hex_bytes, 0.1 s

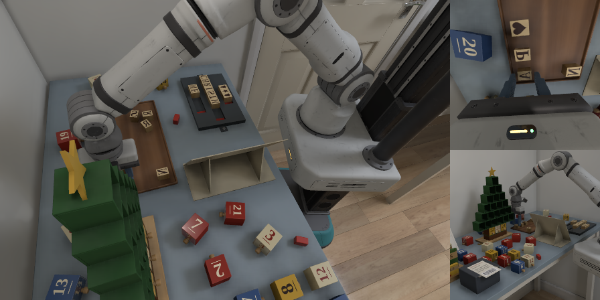R -196 563 313, 0 100 0, 94 0 35, 39. Base. Camera 601, 9 79 60, 99 -11 0

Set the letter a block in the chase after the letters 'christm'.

7FF807813800800800A5C800800800
